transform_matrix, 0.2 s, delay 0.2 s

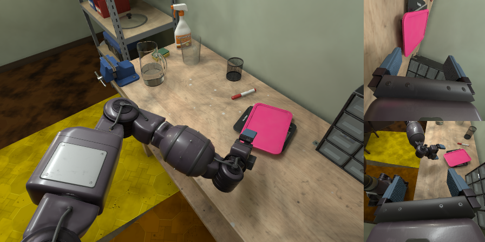R 609 -79 1297, -11 89 -45, 97 20 16, 94. L 694 297 1012, 87 38 -32, 29 15 95, 94. Camera 306 33 1632, 33 58 -74, 82 -56 -7
right matrix: -0.235 0.966 -0.110 0.609 0.413 0.202 0.888 -0.079 0.880 0.163 -0.446 1.297; gripper: 0.094
left matrix: -0.408 0.286 0.867 0.694 0.913 0.147 0.381 0.297 -0.019 0.947 -0.321 1.012; gripper: 0.094

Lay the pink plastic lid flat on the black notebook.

right matrix: -0.235 0.966 -0.110 0.609 0.414 0.202 0.888 -0.080 0.880 0.163 -0.447 1.296
left matrix: -0.350 0.437 0.829 0.633 0.937 0.176 0.302 0.356 -0.014 0.882 -0.471 1.033
